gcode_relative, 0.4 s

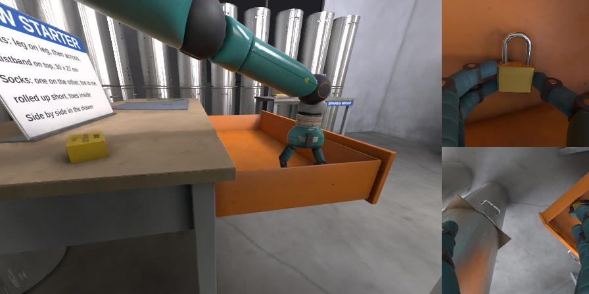R 495 -209 1117, 0 0 -100, 0 100 0, 126, tips 0 -75 146, 12 74 147, -12 74 147. L 646 103 674, 0 -1 -100, 37 -93 1, 35, tips 0 26 145, 12 -26 146, -12 -26 146. Base. Head 34 20. Camera 168 53 913, 77 53 -34, 57 -82 0

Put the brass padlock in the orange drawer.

T2 G91 G1 X-0.3 Y0.1 Z-7.2 A0.0 B0.0 C0.0 S19.6
